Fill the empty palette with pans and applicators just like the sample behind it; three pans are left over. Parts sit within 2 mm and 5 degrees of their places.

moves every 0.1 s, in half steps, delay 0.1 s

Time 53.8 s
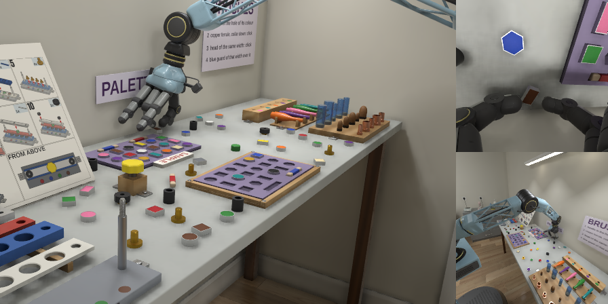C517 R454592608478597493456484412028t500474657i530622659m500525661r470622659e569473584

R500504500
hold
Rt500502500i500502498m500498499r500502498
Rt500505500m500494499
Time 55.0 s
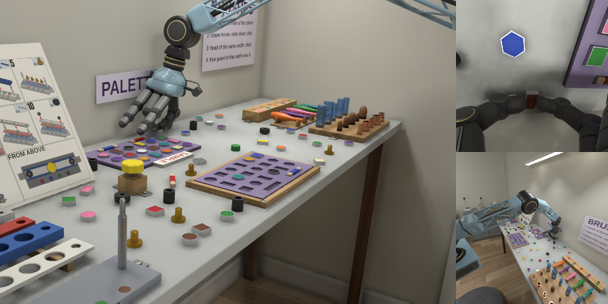C517 R454593608478597493456484412013t500480658i530621660m500516660r470621661e569474585

Rt500501499i500499500m500497499r500500499
Ri500497502r500501499
Ri500495504r500501499
hold
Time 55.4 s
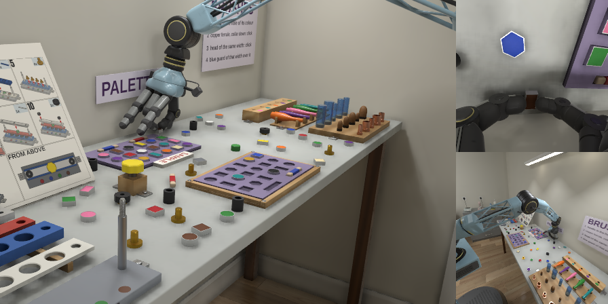C517 R454593608478597493456484412012t500480657i530620661m500515660r470617664e569474585

hold
Ri500498501
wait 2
R500498500
R500494500
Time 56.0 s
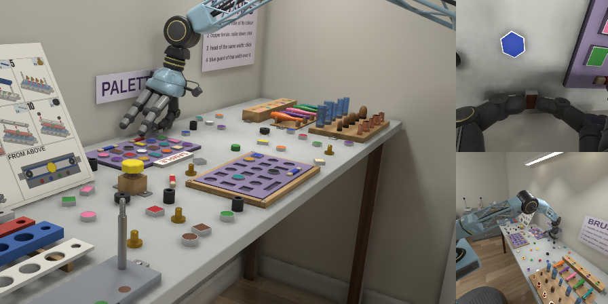C517 R454593608478597493456484412012t500480657i530615664m500515660r470616664e569474585

R500488500
R504484496
R519480482
R537478464
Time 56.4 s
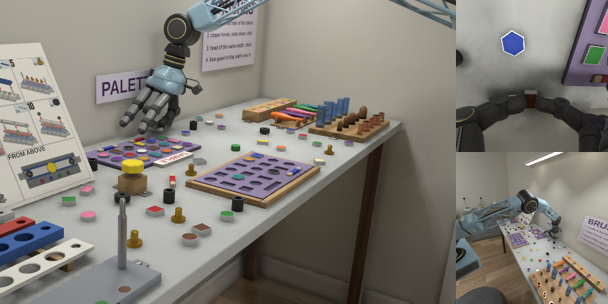C517 R454592608478597493456484412011t500480657i530615664m500514659r470616664e569473584

R559474446
R573476435501502499500
R579478429
R579482426
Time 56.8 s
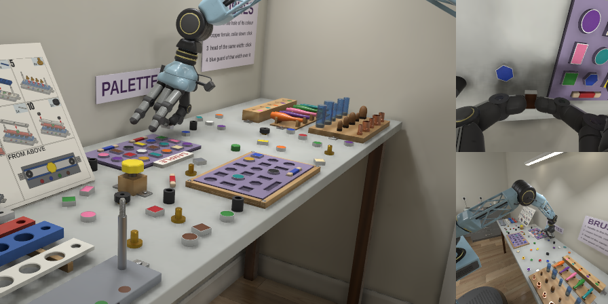C517 R464587598477597494455484412011t500480657i530615664m500514659r470616664e576458581

R579484426500500497500
R580488425
R580490425501502499500
R582492426
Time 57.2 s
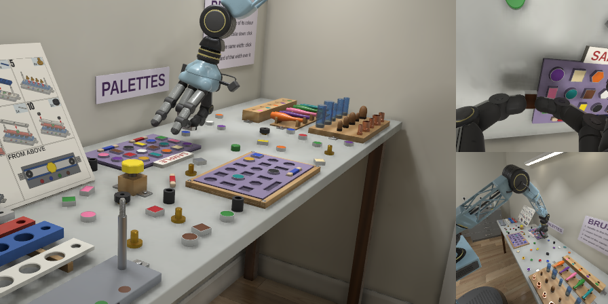C517 R480584583478597495455485412011t500480657i530615664m500514659r470616664e583442574

R580492425500502497500
R580494425501500496500
R579498426
R579498423500500497500
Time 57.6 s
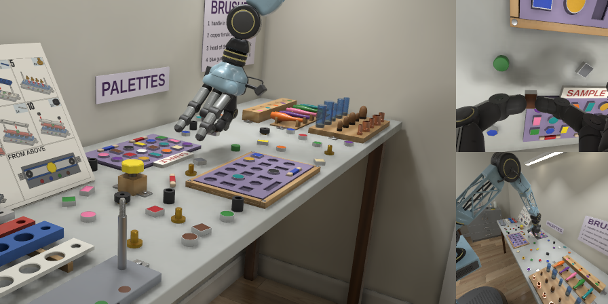C517 R496583568478598496453486413011t500480657i530615664m500514659r470616664e590430565

R579500426500502497500
R579500426
R580504425501502499500
R580506425
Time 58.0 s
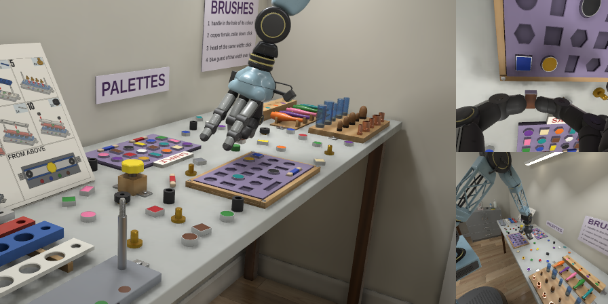C517 R512583553479598497453487413011t500480657i530615664m500514659r470616664e595421554

R580510425503500497500
R576512429
R564514440500502497500
R550514457500502497500
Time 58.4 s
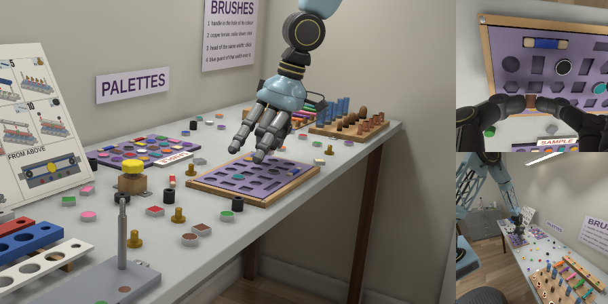C517 R528584537479598498452488413011t500480657i530615664m500514659r470616664e598415541

R527508476
R510502490
hold
hold
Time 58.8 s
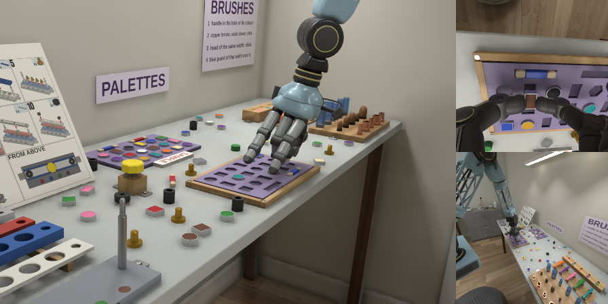C517 R534586531480598499451489413011t500480657i530615664m500514659r470616664e598414535

hold
R499512499
R499522499
R499524499
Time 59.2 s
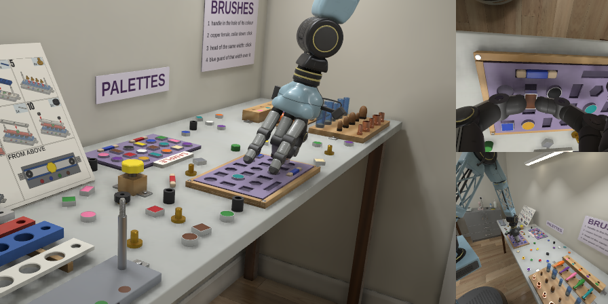C517 R534587531480598498451489413011t500480657i530615664m500514659r470616664e597414535

R500516500
R503508500
hold
hold
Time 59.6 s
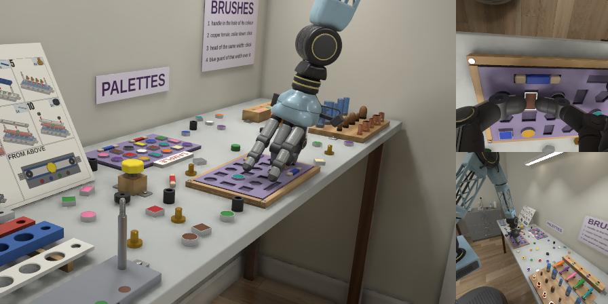C517 R534590531480598498451489413011t500480657i530615664m500514660r470616664e594416535

R500500500
hold
Rm500499500r500502499
R500498500t500500499m500501500r500501500
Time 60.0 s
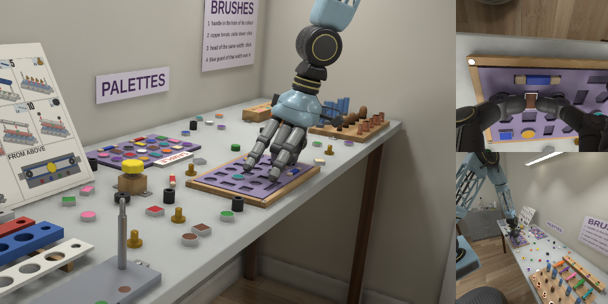C517 R534591531480598498451489413011t500480657i530615664m500514660r470616664e594417535

R500496500t500499500
R500496500
R500492500t500498501i500504497m500504500r500503497
R500486500t500499501i500507495r500506495
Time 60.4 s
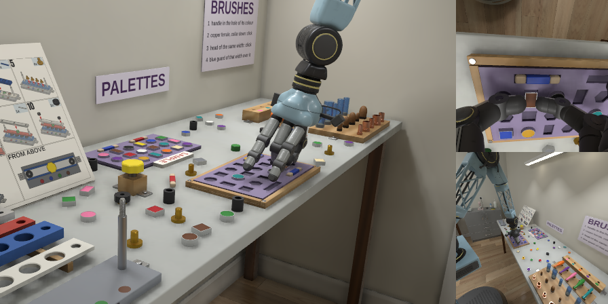C517 R534590531480598498451489413012t500480657i530615664m500515660r470616664e594416535

R506476506500496500500t500498500i500507495m500504500r500505496
R514472514500486497500t500495500i500505496m500506500r500508493
R525470529500476494500m500506500e543484550
R536470540497468491500i500502498e547484557
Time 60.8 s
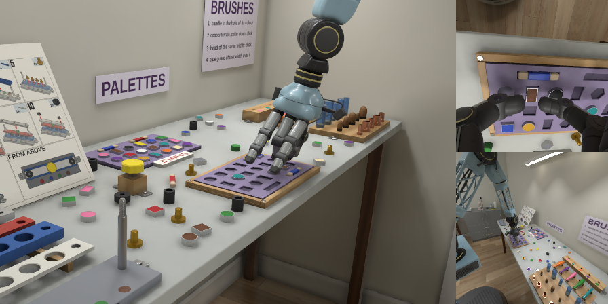C517 R536586532481598498455489411020t500477657i530623659m500520660r470621660e599414537

R547476546499464490500r500503497e549488559
R552484550499462490500e544492560
R553494552500460492500r500503497
R553502552502460490500r500504496
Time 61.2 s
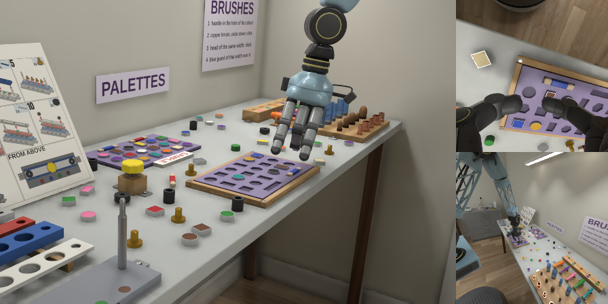C517 R544581541488599494477491403027t500474657i530625657m500524660r470622659e608411548

R553510552502462490500
R549518550502462490500
R543522544503466492500
R535524533504472493500
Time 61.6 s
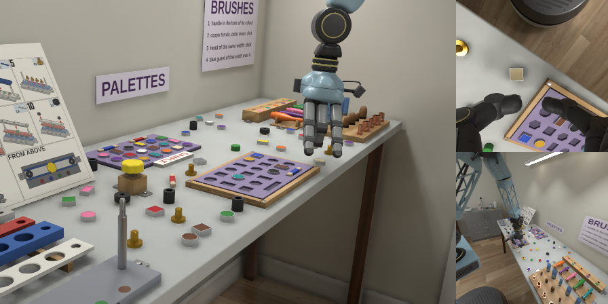C517 R555583551496600493504493400028t500474657i530625657m500524660r470622659e613412559

R521518519503482494500
R510510510
hold
hold
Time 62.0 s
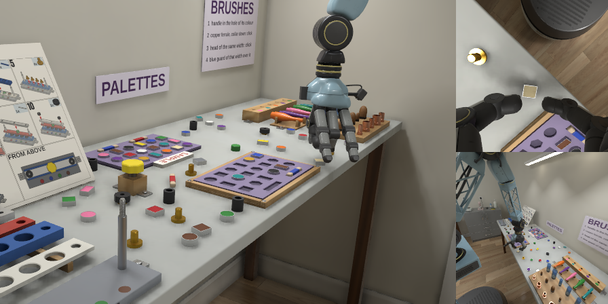C517 R560587556500600494518494402028t500474657i530625657m500524660r470622659e612414563

hold
R500518500500498500500
R500534500500496500500
R500538500
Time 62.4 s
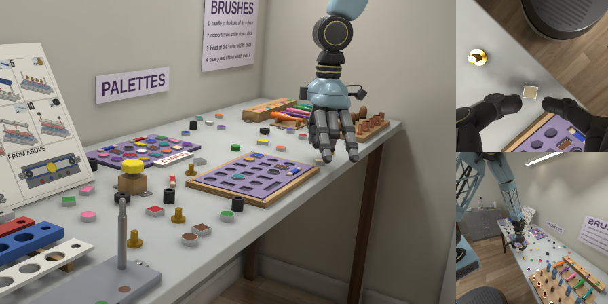C517 R560587556500600494518494402028t500474657i530625657m500524660r470622659e612415563

R500526500
R501514499
R500506500
hold
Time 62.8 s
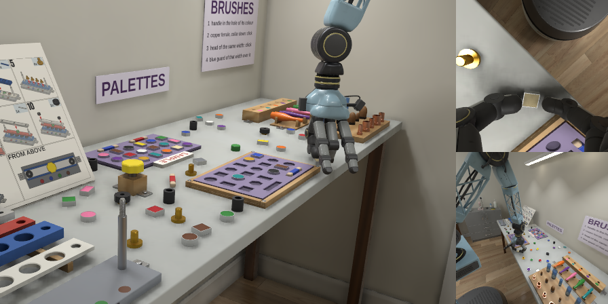C517 R561593556501600494519494402028t500474657i530625657m500524660r470622659e606418564

Rt500502500m500499500r500503497
Rt500505500m500495500
hold
Rm500495500r500503497
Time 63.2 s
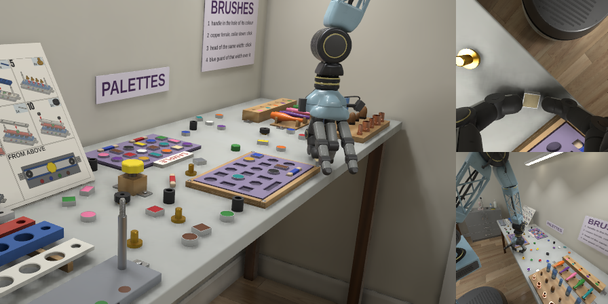C517 R560594556501600494519494402025t500475657i530625657m500523660r470621660e606418564

Rt500503500m500495500
Rm500495500
Rt500499500m500499500
Ri500496503m500499499r500502498
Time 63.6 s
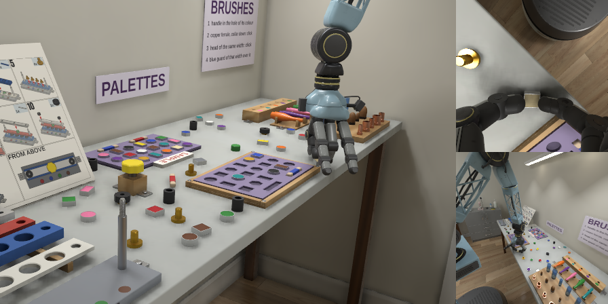C517 R560593556501600494519494402017t500478658i530625657m500519660r470621661e606418564

Ri500494505r500501499
Rt500502499m500498499r500500499
Ri500496503r500501499
Ri500496503
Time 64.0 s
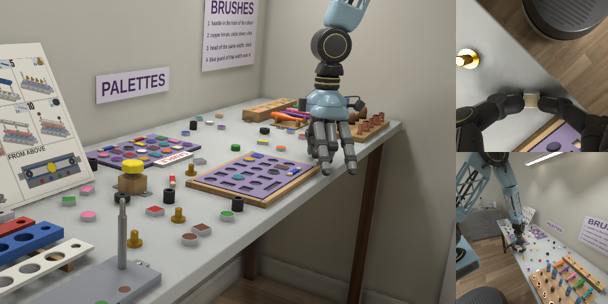C517 R560593556501600494519494402017t500478658i530620661m500518660r470618663e606418564

Rt500501500
Ri500498502r500503497
Ri500500501m500499500r500502499
Rt500500499i500501499m500499500r500501500
Rt500499500m500501500
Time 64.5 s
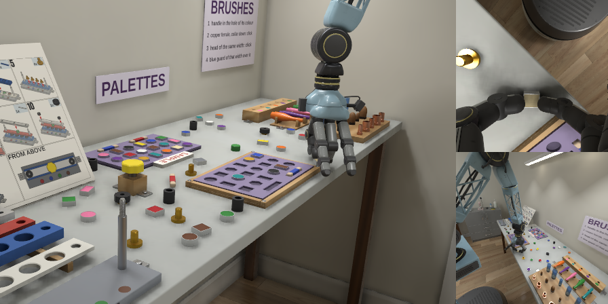C517 R560593556501600494519494402017t500478658i530617663m500518660r470616665e606418564

Ri500499500
Rt500498500i500497502m500502500
Rt500497500i500507494m500504500r500502498
Rt500498500i500511491r500505495
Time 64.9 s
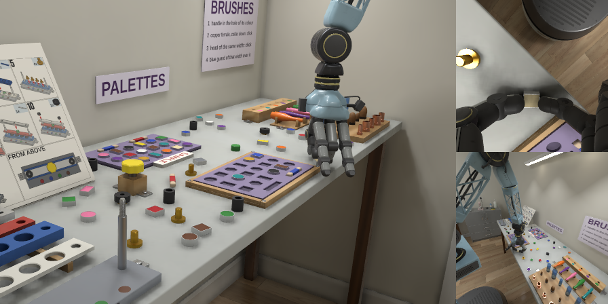C517 R560594556501600494519494402019t500477657i530611668m500519660r470616664e606418564

Ri500513490
Ri500512490r500505496
Rr500505496
R503500500r500505496
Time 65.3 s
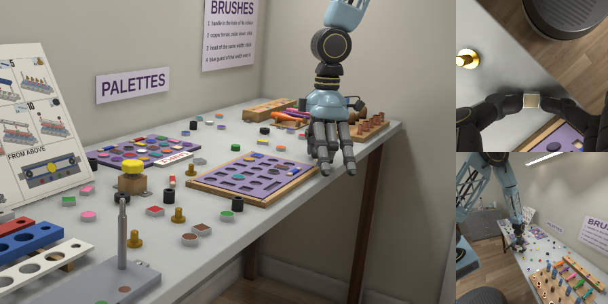C517 R560594556501600494519494402024t500475657i530620661m500522660r470616664e606418564

R507500502r500505496
R507500502t500504500m500497500r500506495
Rt500505500m500495500
Rm500495500
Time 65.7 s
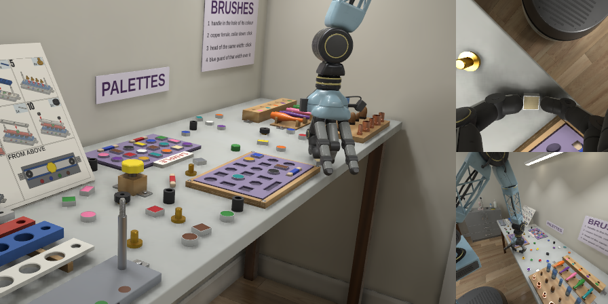C517 R561594556501600494519494402023t500476657i530623658m500522660r470622660e607418564

Rt500504500m500495500
Rt500499500i500501499m500498499
Ri500499501r500498502
Ri500498502r500496503
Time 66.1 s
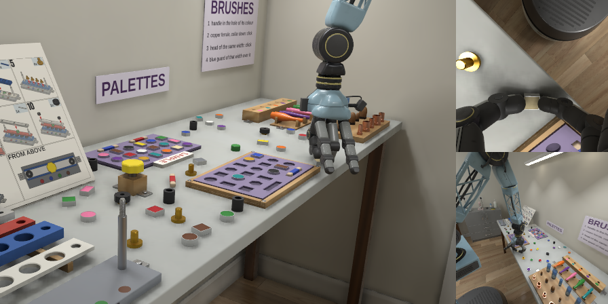C517 R561593556501600494519494402017t500478658i530623658m500518660r470625657e607418564

Rt500501499i500498502m500498499r500496503
Ri500498502r500497503
Rr500495504
hold
Rt500501500m500499500r500498501
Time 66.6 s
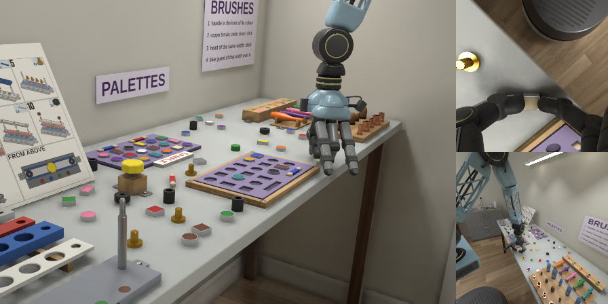C517 R561594556501600494519494402017t500478657i530620661m500518660r470619662e607418564

R500498500r500502498
Rt500499500m500501500r500504497
R500496500
R500494500t500498500m500502500
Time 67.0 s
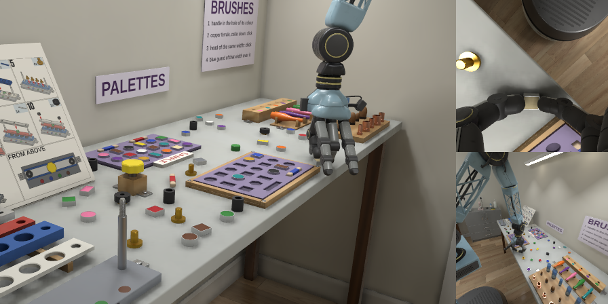C517 R561593556501600494519494402017t500478657i530620661m500518660r470619662e607418564

R500488500t500497500i500502498m500504500r500502498
R501482499t500499500i500503497m500502500r500503497
R500478500i500504497m500502500r500504497
R497478500i500503497
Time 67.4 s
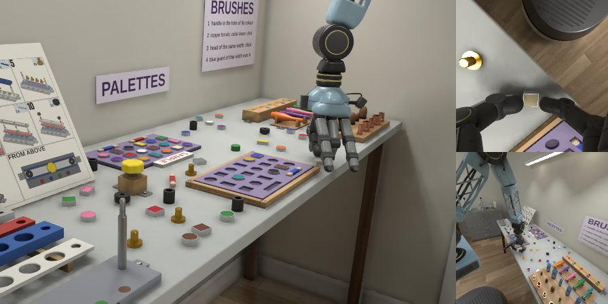C517 R561591556501600494519494402022t500476657i530621660m500521660r470621659e609417564

R494480500
R494484500i500502498
R496490499
hold
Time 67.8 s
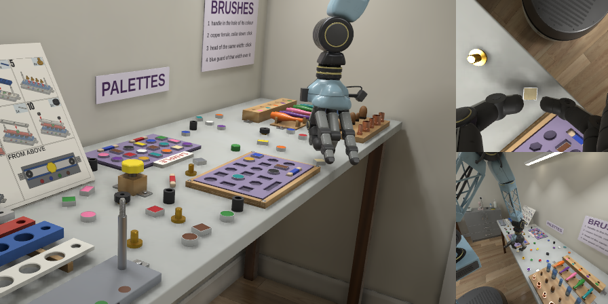C517 R561587556501600494519494402023t500476657i530621661m500522660r470625657e612414563

hold
hold
R500518500
R500534500
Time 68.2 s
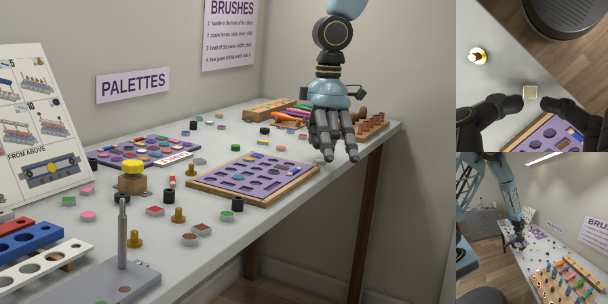C517 R560587556501600494519494402023t500476657i530623659m500522660r470624657e612414563

R500538500
R499526501
R500512500
hold
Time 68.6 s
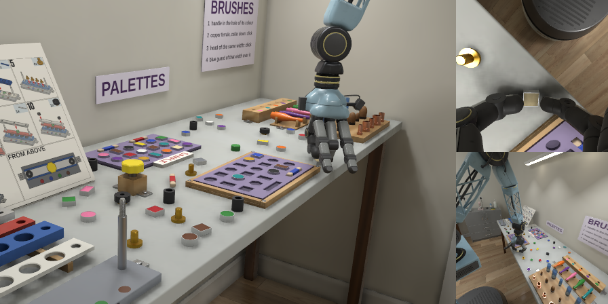C517 R560593556501600494519494402023t500476657i530623659m500522660r470624657e607418564

hold
R500500500t500502500i500502498m500498500
Rt500505500m500495500
hold
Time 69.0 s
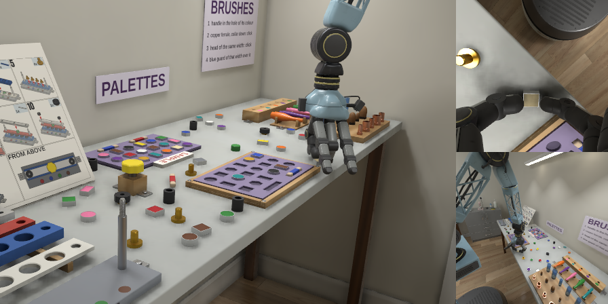C517 R560593556501600494519494402021t500477657i530623659m500521660r470624657e606418564

Rt500504500m500495500
Rt500499500i500502498m500498499
Rt500499499i500500499r500498502
Ri500499501r500497503
Rt500501499m500498499r500496503
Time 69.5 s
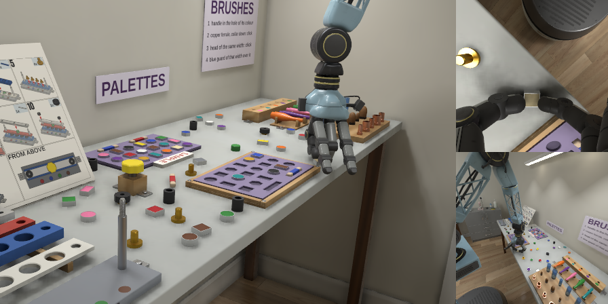C517 R560593556501600494519494402017t500478658i530621661m500518660r470624658e606418564

Ri500501499
Rr500498502
Rr500496503
Ri500498501
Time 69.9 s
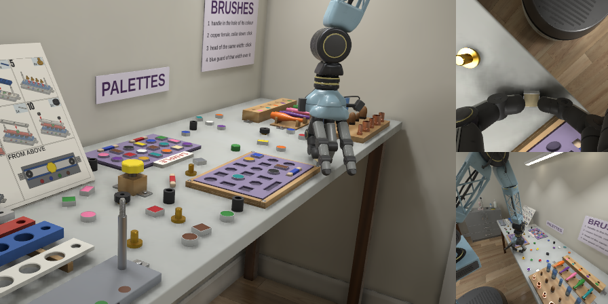C517 R560593556501600494519494402017t500478657i530620662m500518660r470620661e606418564

Rt500501500i500499501m500499500r500499501
Rt500499500i500501500m500499500r500504497
Rm500501500
hold
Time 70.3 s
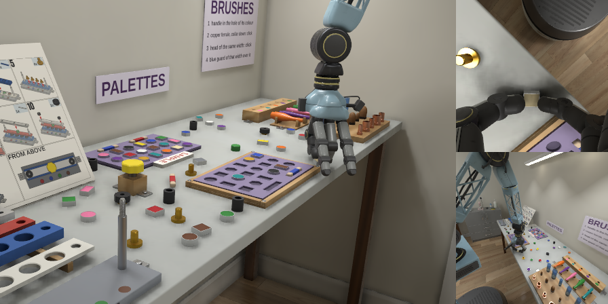C517 R560593556501600494519494402017t500478657i530620661m500518660r470619662e606418564

Rt500498500m500502500
Rt500498500i500504497m500504500r500502498
Ri500505496r500503497
Ri500505495r500503497
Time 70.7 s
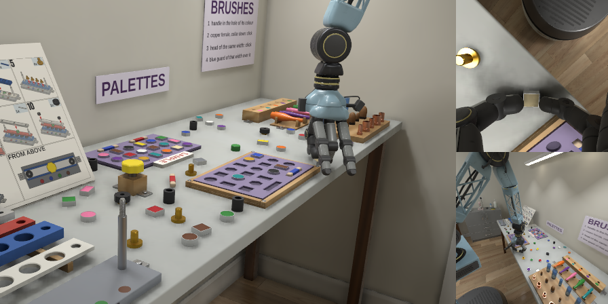C517 R560593556501600494519494402022t500476657i530620661m500521660r470621660e606418564

Ri500503497r500503498
Ri500504497
R503500500
R507500502i500503497
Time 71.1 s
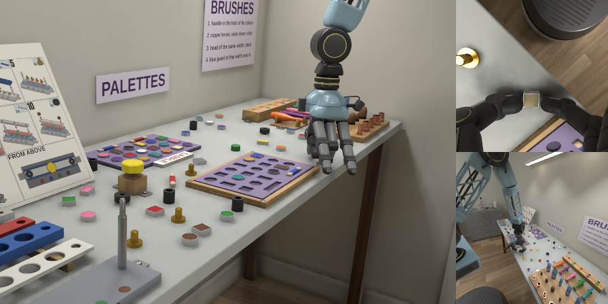C517 R560593556501600494519494402024t500475657i530623659m500522660r470625657e606418564

R510500502t500504500m500497500
Rt500505500m500495500
hold
Rt500503500m500495500
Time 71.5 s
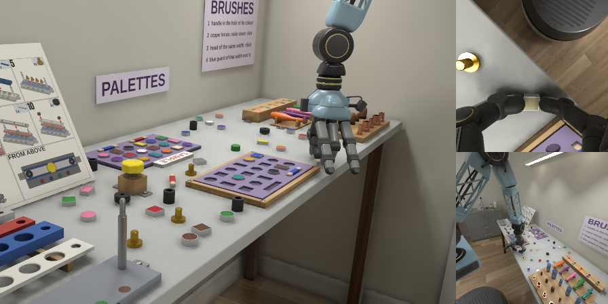C517 R562593556501600494519494402017t500479657i530624657m500519660r470624657e607418564

Rt500499500m500499499
R500500500i500497503m500498499r500497502
Ri500494505r500496503
Rt500501499r500495504
Rr500495504
